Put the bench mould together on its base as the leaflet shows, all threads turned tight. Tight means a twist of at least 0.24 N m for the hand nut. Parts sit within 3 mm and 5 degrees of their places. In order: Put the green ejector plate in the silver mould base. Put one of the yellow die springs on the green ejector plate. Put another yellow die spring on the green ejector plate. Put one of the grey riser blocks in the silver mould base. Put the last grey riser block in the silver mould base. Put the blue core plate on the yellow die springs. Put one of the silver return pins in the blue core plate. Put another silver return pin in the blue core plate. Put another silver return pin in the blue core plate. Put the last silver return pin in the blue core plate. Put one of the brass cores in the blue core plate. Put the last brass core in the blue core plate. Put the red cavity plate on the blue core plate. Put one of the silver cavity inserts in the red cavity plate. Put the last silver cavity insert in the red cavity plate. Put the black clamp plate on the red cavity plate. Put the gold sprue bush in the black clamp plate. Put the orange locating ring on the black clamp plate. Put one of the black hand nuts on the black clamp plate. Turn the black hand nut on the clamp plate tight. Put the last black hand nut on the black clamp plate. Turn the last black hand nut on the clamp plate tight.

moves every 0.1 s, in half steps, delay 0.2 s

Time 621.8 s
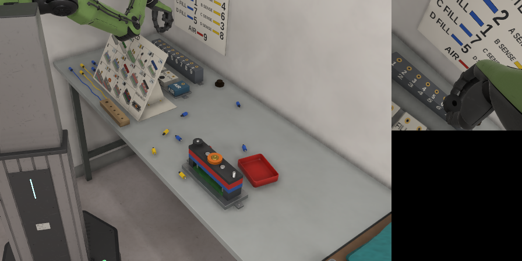C537 R478713721504599487582504557027t515525624i524569625m506566625r490543555e440674643

R501498498 B489501418
Rt502519495 B489501417
B489501416
B489501416
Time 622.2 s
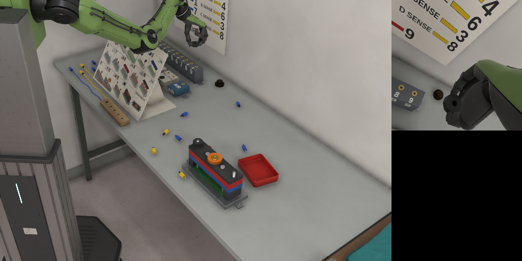C537 R513713681501599487594504534027t515525624i524569625m506566625r490543555e457674616

B489501416
B489501418
B489501420
B489501422
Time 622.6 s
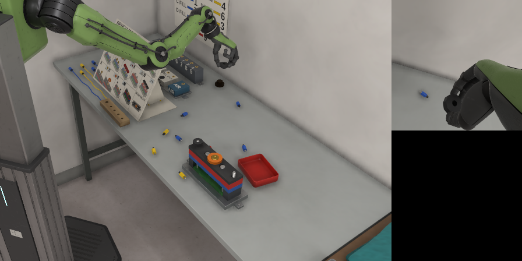C537 R535713639498599487599504512027t515525624i524569625m506566625r490543555e467674584

B490501425
B491501429
B491501432
R498498502 B491501436
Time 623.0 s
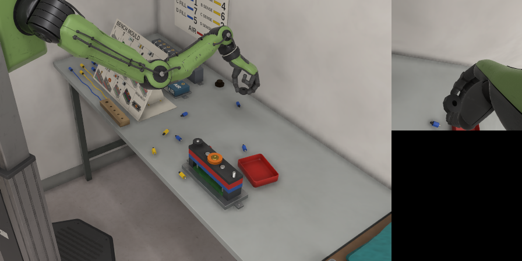C537 R548713587494599488599504487027t515525624i524569625m506566625r490543555e468674555

B492501440
B493501446
B494501451
B494501457
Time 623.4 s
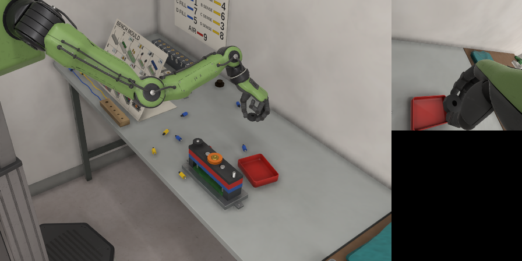C537 R549712550492599489595504470027t515525624i524569625m506566625r490543555e464674531

R499500503 B495501463
B496500470
B497500476
R499498503 B498500482
